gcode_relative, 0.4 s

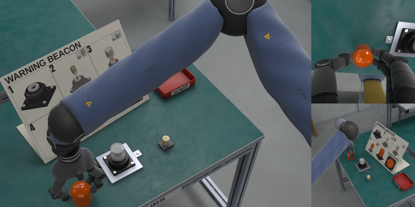R 683 192 53, 0 0 -100, -4 -100 0, 48, tips 0 -38 176, 15 32 178, -15 33 178. Camera 89 351 1080, 54 -38 -75, -58 -81 -1

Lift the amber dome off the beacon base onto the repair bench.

G91 G1 X-0.2 Y-0.1 Z1.6 A0.0 B0.0 C0.0 S48.3
M100 (thumb) 0.0 -30.7 9.7
M100 (index) 0.0 25.4 7.8
M100 (middle) 0.0 25.4 7.3
